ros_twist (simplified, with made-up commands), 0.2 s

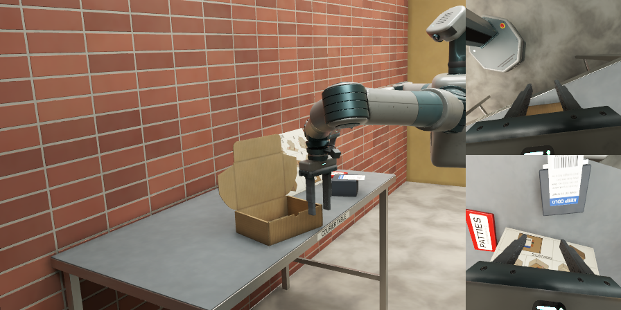R 620 -398 140, 24 3 -97, 11 99 6, 89. L 442 322 143, 0 0 -100, 45 89 0, 60. Base. Camera 37 1721 624, 44 -88 -20, -90 -44 -6

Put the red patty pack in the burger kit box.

right_twist: {linear: {x: 0.011, y: -0.227, z: -0.052}, angular: {x: -0.08, y: -0.10, z: -0.05}}
right_gripper: {position: 0.122}
left_twist: {linear: {x: 0.000, y: -0.003, z: 0.001}, angular: {x: 0.00, y: 0.00, z: 0.00}}
left_gripper: {position: 0.060}
cmd_vel: {linear: {x: 0.000, y: 0.000}, angular: {z: 0.00}}
